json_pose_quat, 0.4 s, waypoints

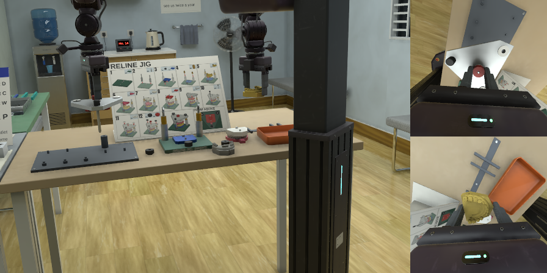R 253 -257 151, 0 0 -100, -99 11 0, 67. L 511 233 197, 0 0 -100, 92 -39 0, 26. Base. Camera -602 1089 413, 61 -75 -26, -78 -62 -5
{"right": {"position": [0.253, -0.257, 0.151], "rotation": [0.002, 0.667, -0.745, 0.001], "gripper": 0.067}, "left": {"position": [0.511, 0.233, 0.197], "rotation": [0.001, 0.834, 0.552, 0.001], "gripper": 0.026}, "base": [0.000, 0.000, 0.000]}

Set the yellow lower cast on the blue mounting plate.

{"right": {"position": [0.310, -0.122, 0.166], "rotation": [0.004, 0.554, -0.832, 0.000], "gripper": 0.058}, "left": {"position": [0.511, 0.234, 0.199], "gripper": 0.000}}
